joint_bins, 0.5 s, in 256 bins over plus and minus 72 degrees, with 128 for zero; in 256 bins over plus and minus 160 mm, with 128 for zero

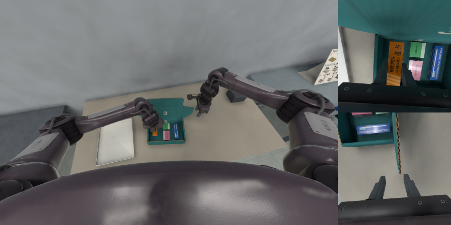R joints 66 43 -82 85 -77 -13 38, 499 -209 166, 0 7 -100, 100 0 0, 40. L joints 51 29 -81 95 -72 -45 144, 432 73 108, 21 0 -98, 0 -100 0, 29. Torso joints 934. Base. Camera 125 -4 790, 52 -3 -85, -5 -100 0

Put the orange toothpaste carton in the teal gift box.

128 128 128 128 128 128 128 93 122 123 115 108 160 132 106 99 128 128 128 128
